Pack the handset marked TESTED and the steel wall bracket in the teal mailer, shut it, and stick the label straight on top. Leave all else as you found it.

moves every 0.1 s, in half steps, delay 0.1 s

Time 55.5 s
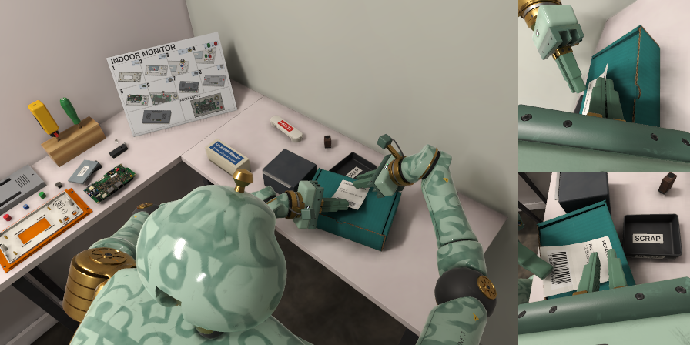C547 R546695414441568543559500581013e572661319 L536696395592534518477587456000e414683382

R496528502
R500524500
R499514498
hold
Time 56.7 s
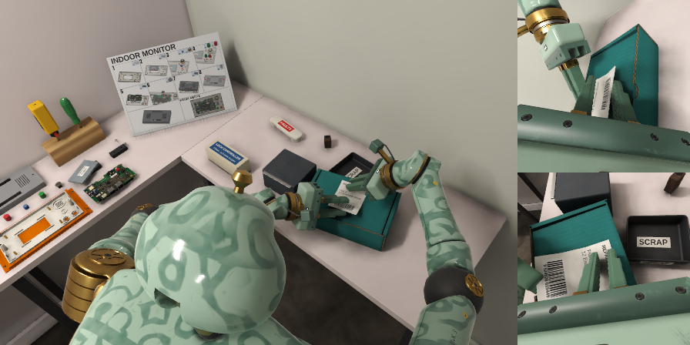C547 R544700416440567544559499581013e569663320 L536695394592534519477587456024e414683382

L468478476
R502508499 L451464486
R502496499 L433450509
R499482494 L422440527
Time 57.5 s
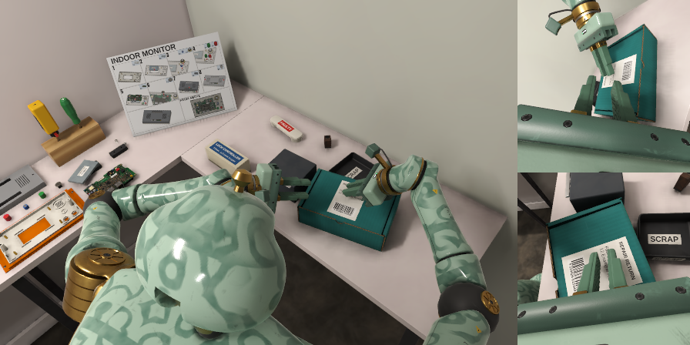C547 R540697408441568543559499581013e574667314 L511677397592534519477587456024e391669384

R499520498 L479482512
hold
R501494497
R497482495
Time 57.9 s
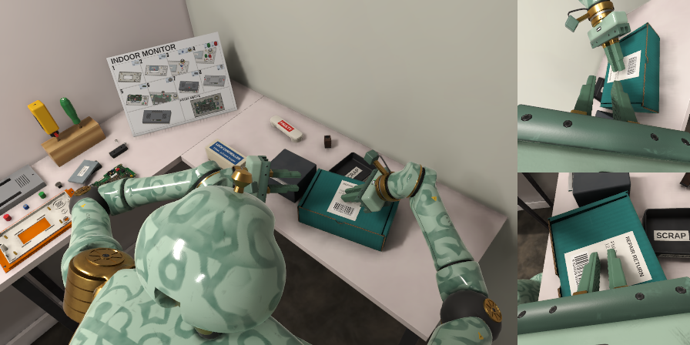C547 R540700407441568543559499581013e575669312 L507674399592534518477587456024e385664383

R482480469
R468492440500498500500
R476510452
R490520480
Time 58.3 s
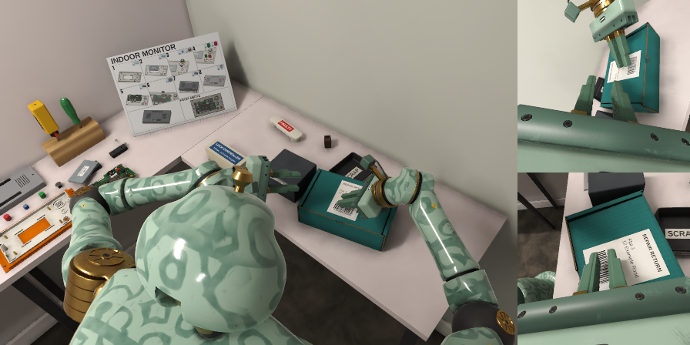C547 R536698399441568543558499581013e579671307 L507674399592534518477587456024e385664383

R497520499
R500512500
R501508497
hold
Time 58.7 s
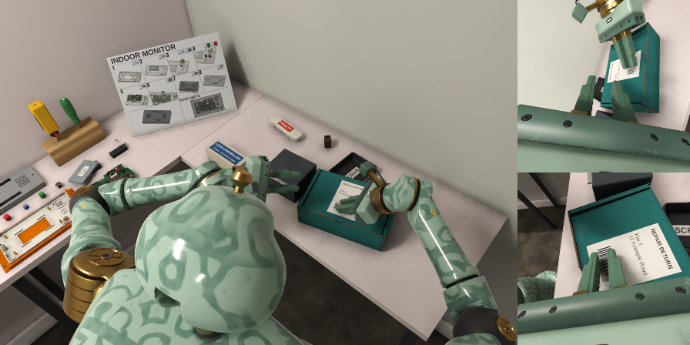C547 R535700399441568543558499581013e579673305 L507674399592534518477587456024e385664383

hold
R500490500498500501540 L500500500500500500540
R504470496497500499540 L500500500500500500540
R519444480499500498540 L500498500500500500538
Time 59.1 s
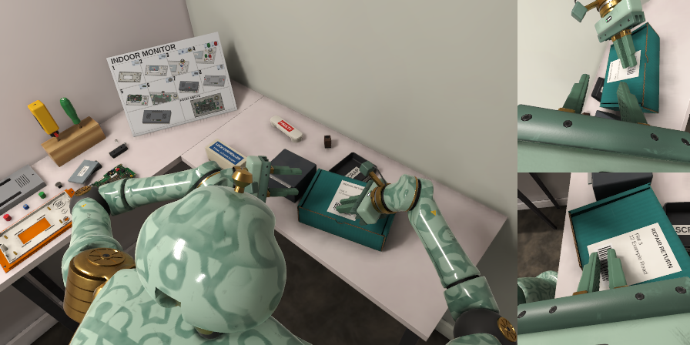C547 R536698399440568542558500581013e580672305 L507674399592534518477587456064e385664383

R536432460500500500540
R549430445500500500540
R556432437498500501540e544476449
R558432436498500501531 L499500498
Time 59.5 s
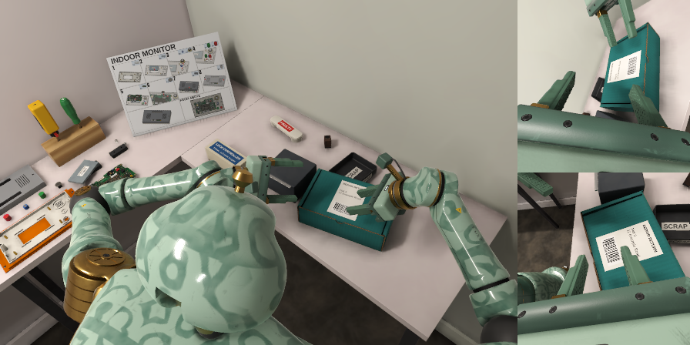C547 R543685390441568543558500581059e587667299 L507674399592534518477587456080e385664383

R555438439
R544450454
R531466467
R515482481
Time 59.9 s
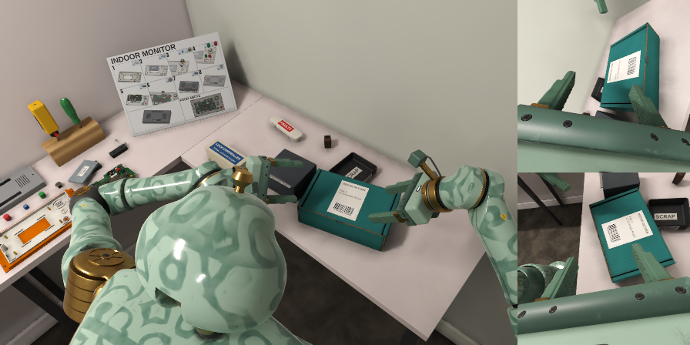C547 R554673379441568543559500581080e595662289 L507674399592534518477587456080e385664383

hold
hold
hold
hold
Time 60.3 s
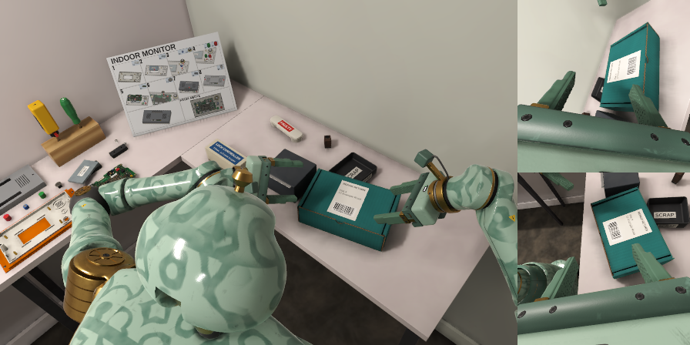C547 R555672377441568542558500581080e596660287 L507674399592534518477587456080e385664383

hold
hold
hold
hold
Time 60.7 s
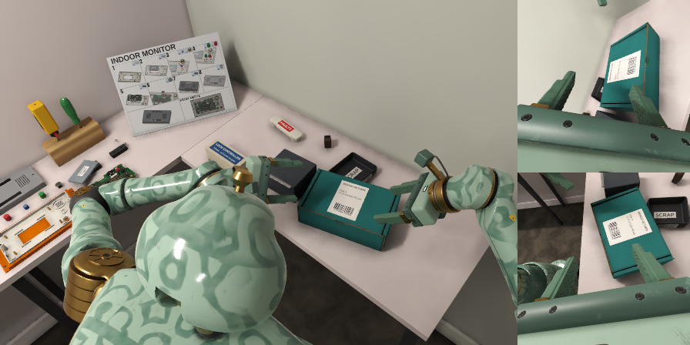C547 R555672377441568542558500581080e596660287 L507674399592534518477587456080e385664383

hold
hold
hold
hold
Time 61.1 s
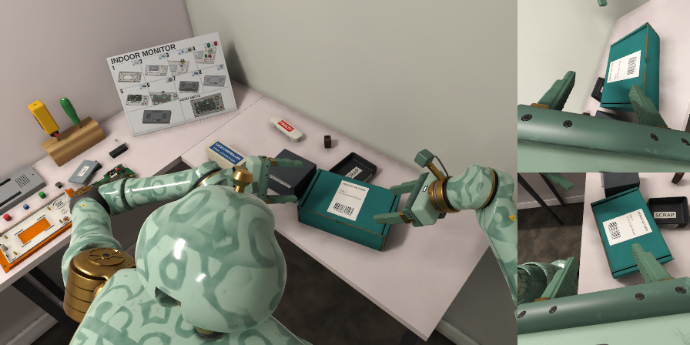C547 R555672377441568542558500581080e596660287 L507674399592534518477587456080e385664383

done
